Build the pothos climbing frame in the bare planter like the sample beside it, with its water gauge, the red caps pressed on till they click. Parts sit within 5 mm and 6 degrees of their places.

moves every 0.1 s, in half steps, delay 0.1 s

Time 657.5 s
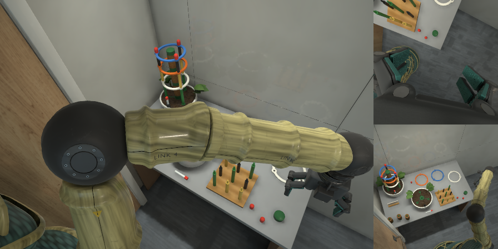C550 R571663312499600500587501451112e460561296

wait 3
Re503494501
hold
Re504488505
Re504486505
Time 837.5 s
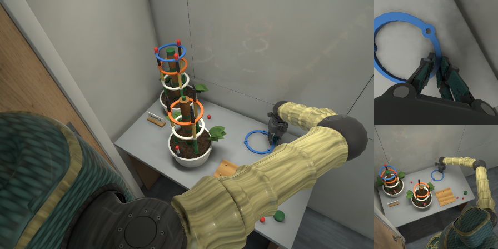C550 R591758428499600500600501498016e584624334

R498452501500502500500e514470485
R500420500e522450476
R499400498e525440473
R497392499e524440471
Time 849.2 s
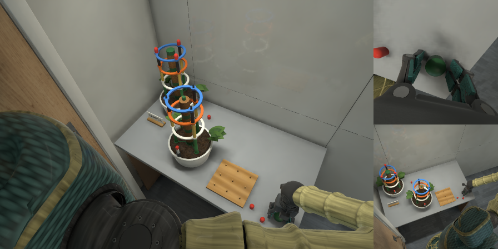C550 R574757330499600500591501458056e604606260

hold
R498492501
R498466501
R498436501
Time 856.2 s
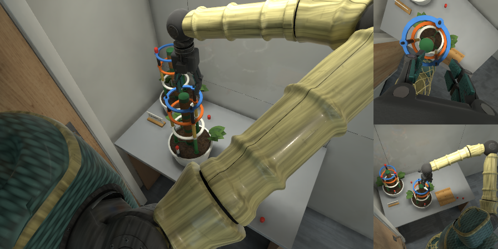C550 R492639405499600500596501472057e582554326

R557552429500486500500e548538428
R554554432497484499500e545544431
R554554432497484499500
R556556432500486500500
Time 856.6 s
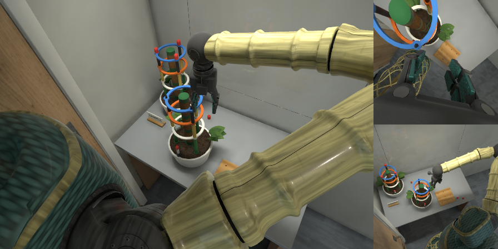C550 R505650390500600500599500484057e593563310

R558556431500486500500
R555556430499486498500e535548413
R553554431499484498500e530554411
R554554432499484498500
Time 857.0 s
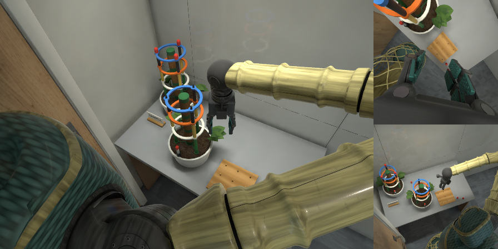C550 R518663374499600501600501495057e600573290

R556556432497486499500
R556554432498486501500
R556556432500486500500
R554558432499486498500
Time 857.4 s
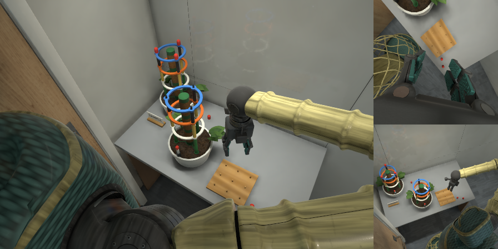C550 R531676359499600500600501507057e604584267

R553560435499484498500
R549566443499486498500
R544574446499486498500
R539582452500486500500
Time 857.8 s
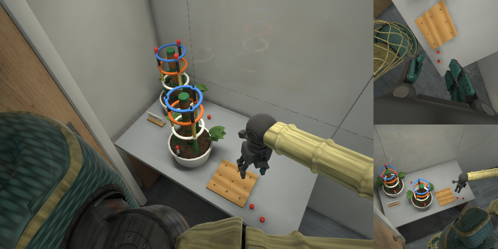C550 R542690345500600500598500518057e603595247

R532588461500486500500
R523596472499484498500
R514598485499484498500
R506600494500486500500
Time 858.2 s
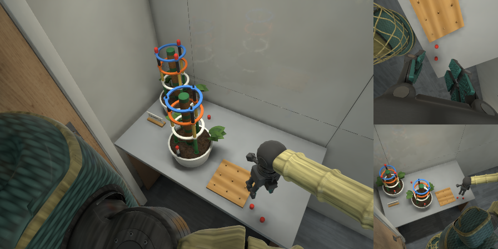C550 R549711337500600500595501530057e603598247

R501602497502486499500
R499598498502486499500
R498588501500488500500
R498572501500490500500e501532542
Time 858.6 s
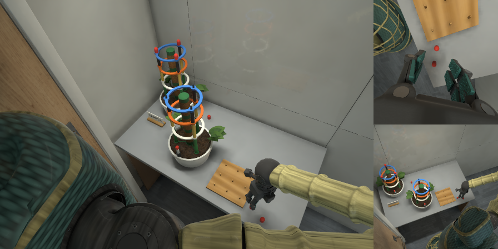C550 R549734337500600500592500540057e605600264

R498552501
R499532498502498499500
R499510503
R498500501
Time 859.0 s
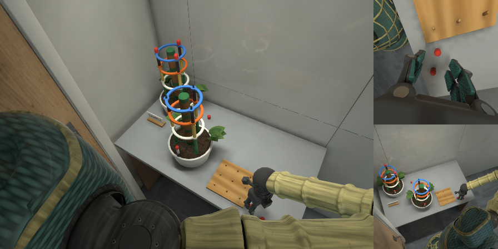C550 R549744337500600500590500543057e605604268

hold
hold
hold
R499518503500500500478
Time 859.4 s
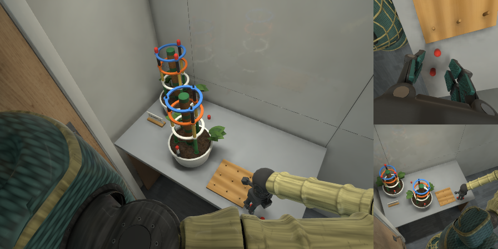C550 R549744337500600500590500543057e605604268

R499538503
R500544500
R500542500
R500534500
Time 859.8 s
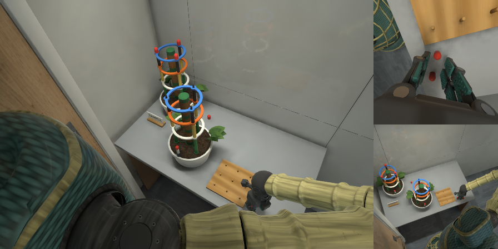C550 R549752337500600500590500543035e604608275

R498522501
R498510501
hold
hold
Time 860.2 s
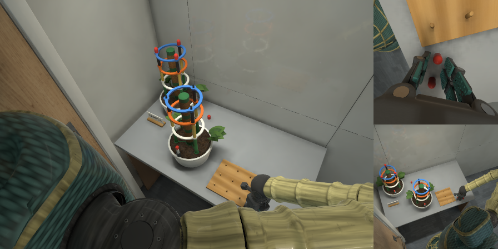C550 R549756337500600500590500543035e604609278

hold
R500500500
R500500500500500500464
hold
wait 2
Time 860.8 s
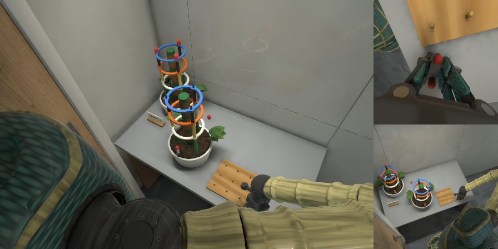C550 R549756337500600500590500543018e604609278

R498482501
R498450501
R500420500500502500500e504468440
R499402498e502466422
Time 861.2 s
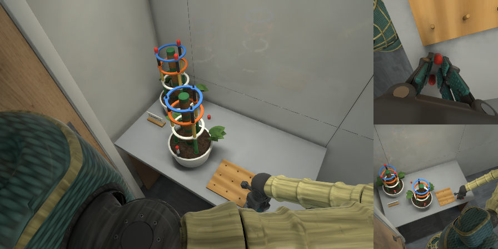C550 R549749337500600501590500543018e605605270

R497392499500502500500e498472415
R498390501498504501500
R497392503
R494392506499502498500
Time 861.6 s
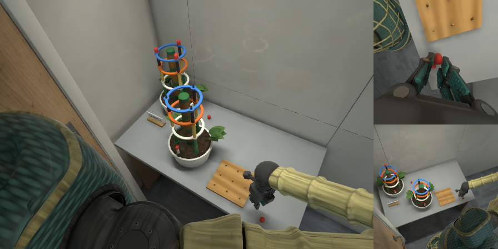C550 R549725337499600501591500541018e604599252

R483394514499502498500
R474398523498504501500
R465404534
R455410544498502501500e506472546
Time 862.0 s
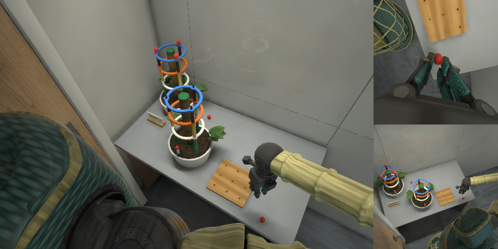C550 R545702341500600501592500539018e603596247

R447418550500502500500
R440424555500504500500
R437432558
R434434563500502500500
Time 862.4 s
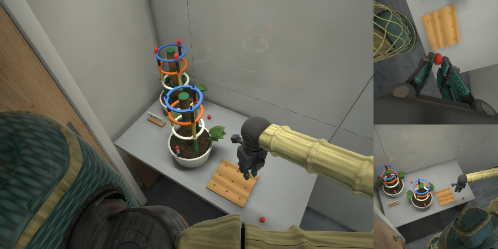C550 R533685352500600501593500537018e604586266

R433438561500502500500e490450606
R431438562501504502500e483450604
R431440562e479448599
R434438563500502500500e473448599
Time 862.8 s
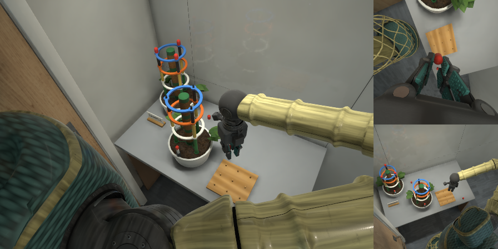C550 R519671365500600500594500535018e600573289

R434438563500502500500e469450594
R433440561501502502500e465452587
R433440561501504502500e460452584
R433438561e455452582
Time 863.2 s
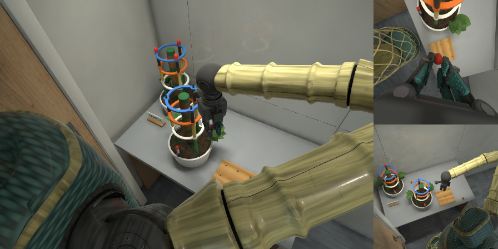C550 R504657379500600500594500534018e592562310

R434438563500502500500e453456578
R434440563500502500500e453458571
R433440561501504502500e448458569
R433440561e447462565
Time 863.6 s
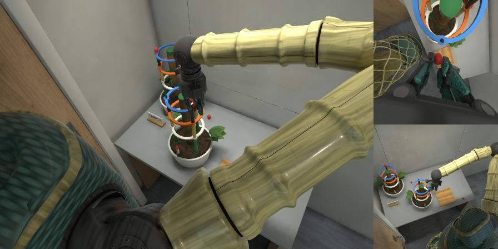C550 R489644393500600499595500532018e581552327

R431442562500502500500e443464566
R430450564500502500500e440470567
R431472566502502499500e440478567
R435504560503504501500e442496569
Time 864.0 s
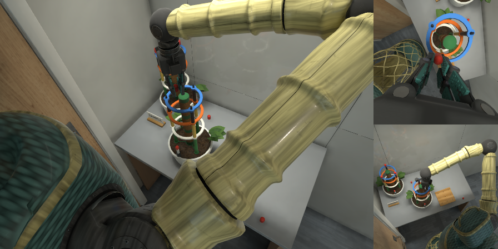C550 R474632407500600499595500530018e568545342

R450536547e456512560
R473566527e477528545
R490572509502502499500e491532530
R498560501
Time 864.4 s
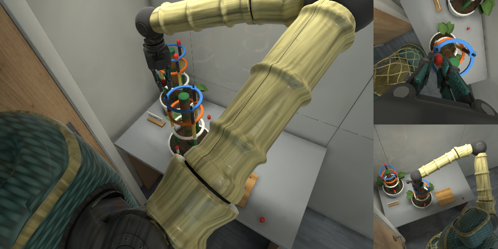C550 R464641416500600499596500528018e561550353

R502538499
R499516498
hold
hold
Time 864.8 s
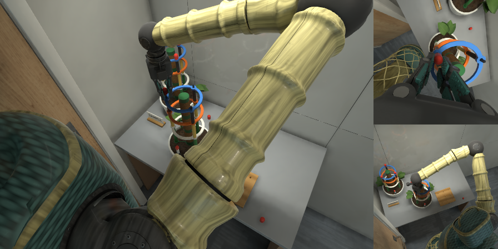C550 R464648416500600500596500527018e560551355

hold
R500508500
R500516500501500502500
R500520500
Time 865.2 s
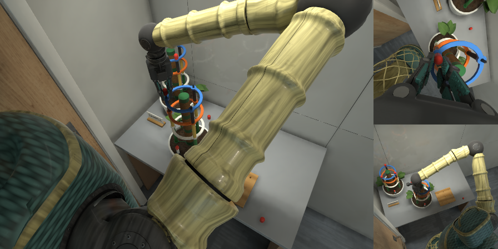C550 R464650416500600500596500527018e561552355

R502518499e501512504
R500518500e502514506
R498516501e500512506
R498510501
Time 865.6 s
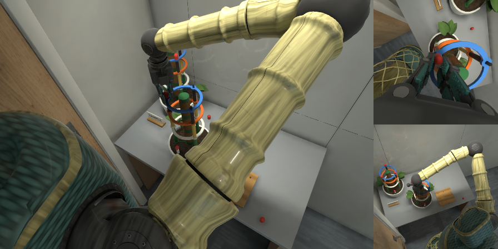C550 R465654416499600500596501527018e561555356

hold
R499502498
hold
R500504500
R500512500
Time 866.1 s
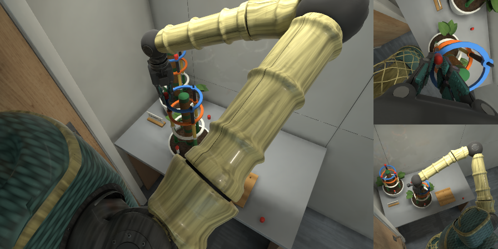C550 R465654416499600501596501527018e561555356

R499522498
R499528498497500499500
R500532500
hold
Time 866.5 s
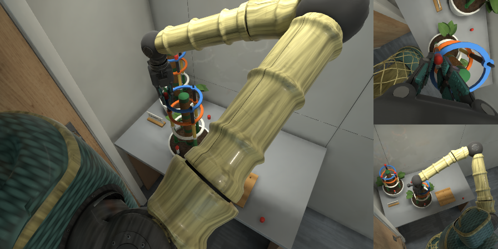C550 R464655415499600502596500528019e561555356

R502522499
R501506497e501508502
R501490497e501500497
R500484500e499494498
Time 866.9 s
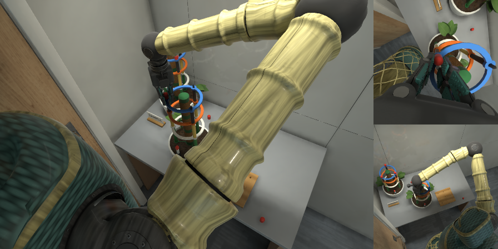C550 R464656415499600501596500527018e561555356

R498484501
hold
hold
hold
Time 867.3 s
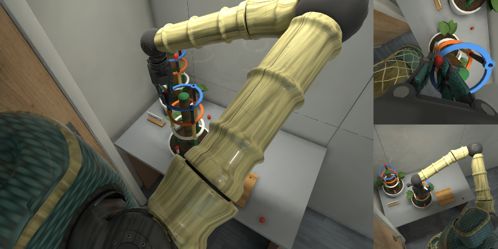C550 R464653415500600500596500527018e561554356

R500508500
R499516498
R499512498
R500504500
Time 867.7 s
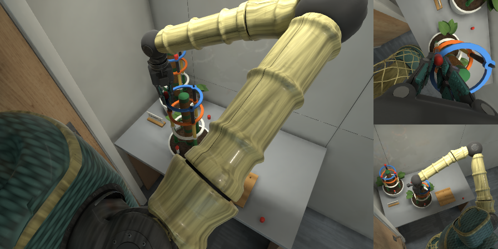C550 R464656415499600500596501527018e561555356

hold
hold
R500500500500500500518
hold
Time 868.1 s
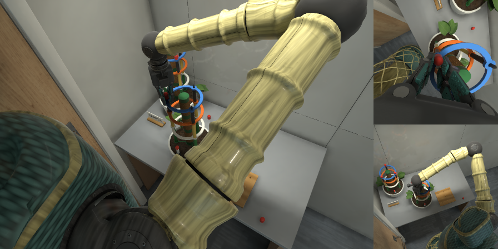C550 R465656415499600500596501527022e561555356

hold
hold
R498494501
R497468499e503486491
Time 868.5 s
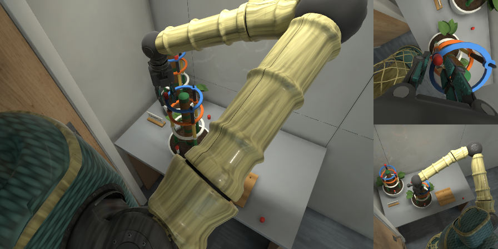C550 R465655416499600500596501527036e561555356

R503440495500502500500e508474479
R514428485500506500500e516464464
R530430469500510500500e528466449
R549458451500510500500e546482435
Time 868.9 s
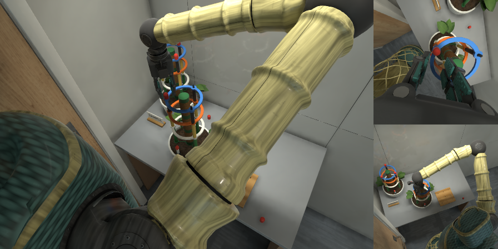C550 R468641412499600501597500523036e564548348

R567492435498512501500e558498425
R574522428498512501500e561510422
R571538431499510498500e559524429
R567546433499510498500e555530430
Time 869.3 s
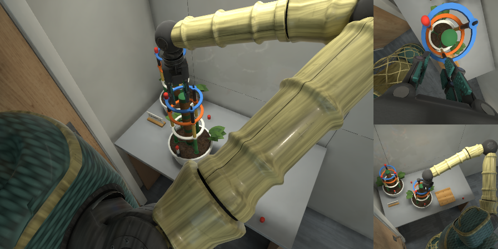C550 R483644397499600501599500515036e578550331

R565546433498512501500e554528424
R567546433498512501500e551534423
R569548432499510498500e550538419
R569548432499512498500e546540414
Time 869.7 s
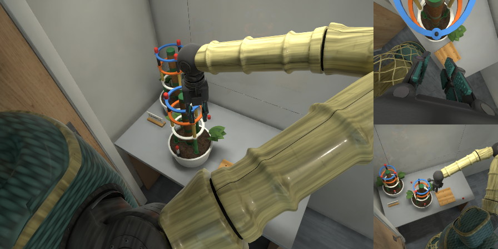C550 R499654382499600501600501506036e590558313

R565546435500512500500e542542409
R565546433500510500500e539546404
R567546433497510499500e534550403
R569546432497512499500e530554396
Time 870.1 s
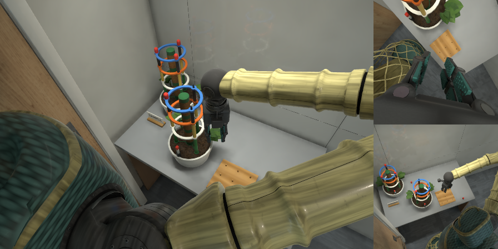C550 R513665367499600500600501498036e599568291

R567546435499512498500e526556389
R565546433499510498500
R565546433499510498500
R567546433499512498500
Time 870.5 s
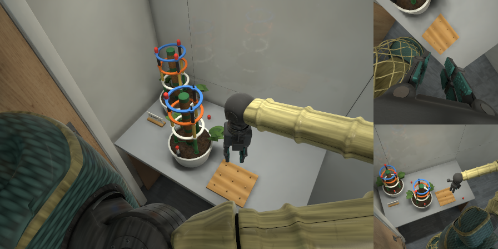C550 R529675353499600500599501489036e603582265

R567546433499512498500
R565550435500512500500
R564554438500512500500
R560562443499510498500
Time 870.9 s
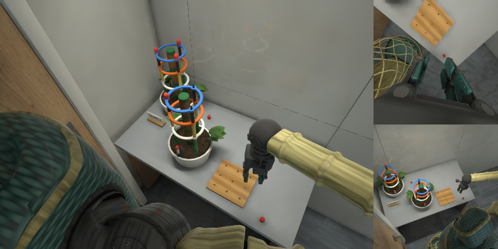C550 R543687338499600501598502480036e600598236

R555572447499510498500
R547582456499512498500
R537588465499512498500
R524596478499510498500
